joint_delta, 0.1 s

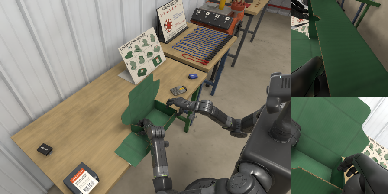R joints 20 14 -25 125 -7 -75 33, 510 -120 878, 44 9 -89, 90 -3 44, 60, tips 15 12 125, 21 83 126, 4 90 125, -12 82 122, -27 83 109. L joints 45 23 -44 97 28 -63 -41, 594 89 824, 62 27 -74, -30 95 10, 0, tips 15 -38 124, 21 -50 125, 3 -49 125, -13 -48 121, -27 -47 109. Torso joints 247. Base. Camera 152 605 1796, 43 -56 -71, -79 -61 0

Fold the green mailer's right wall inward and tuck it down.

R491501499488500513503483t501506499i500498499m500495500r500499500l500500500 L500500500498501501499500t504470486i498517492m501506497r501503499l500500500 B500500500
